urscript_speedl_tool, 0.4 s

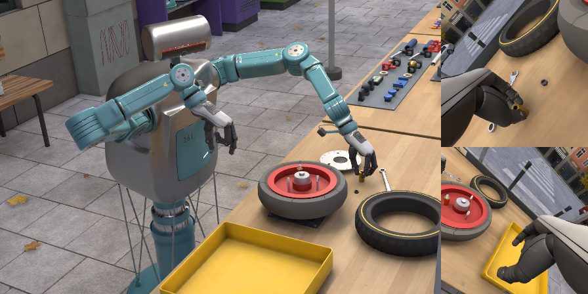R -56 747 1523, 0 100 1, 83 1 -55, 32, tips 16 15 125, 15 79 126, 6 44 74. L 381 985 1755, 0 100 -1, -73 0 69, 11, tips 15 -34 125, 21 -58 126, 4 -60 125. Base. Camera 1020, -3 44 90, 100 8 0

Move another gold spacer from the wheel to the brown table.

speedl(in_tool([0.000, 0.000, 0.000, 0.00, 0.00, 0.00]), a=5) # right
rq_move(170) # right
set_thumb([0.000, 0.000, 0.000]) # right
set_index([0.000, 0.000, 0.000]) # right
set_middle([0.000, 0.000, 0.000]) # right
speedl(in_tool([0.000, 0.000, 0.000, 0.00, 0.00, 0.00]), a=5) # left
rq_move(209) # left
set_thumb([-0.001, 0.016, 0.003]) # left
set_index([0.000, -0.016, 0.003]) # left
set_middle([0.000, -0.013, 0.003]) # left
set_base([0.000, 0.000, 0.000])
